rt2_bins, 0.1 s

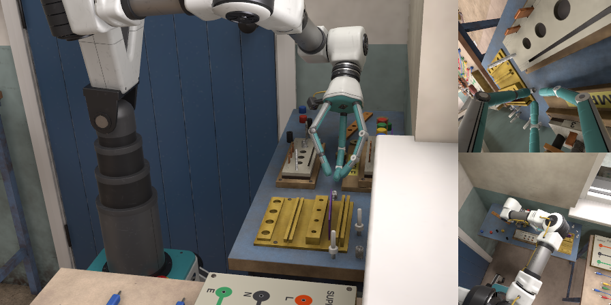R 573 -209 35, -2 -72 -69, 88 32 -36, 18, tips 0 -15 199, 14 8 200, -13 7 200. Base. Camera 668 -1287 569, -25 88 -41, 97 25 -7

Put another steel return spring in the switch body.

0 128 128 128 128 128 128 229 128 128 128 128 128 128 128 128 128 128 128 128
